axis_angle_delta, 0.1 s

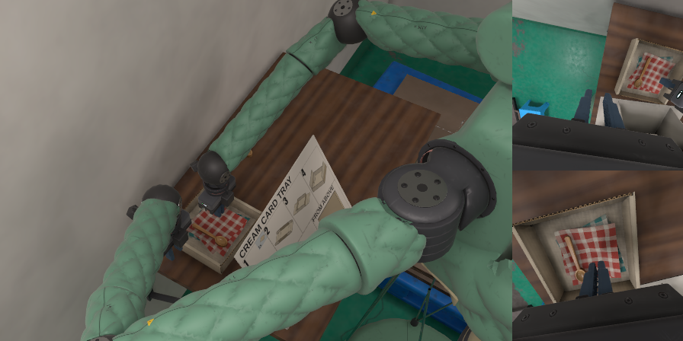R 621 273 76, 1 0 -100, 26 -96 1, 4. L 533 477 212, -1 -1 -100, 26 -96 1, 22. Base. Camera -149 799 1534, 45 -39 -81, -66 -75 -1

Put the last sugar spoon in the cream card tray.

right position: 1.1 -1.7 2.0; rotation: -0.11 0.72 -0.68 0.5; gripper: 0.7
left position: 0.0 0.0 0.0; rotation: 0.94 -0.34 0.00 0.1
base: 0.0 0.0 0.0
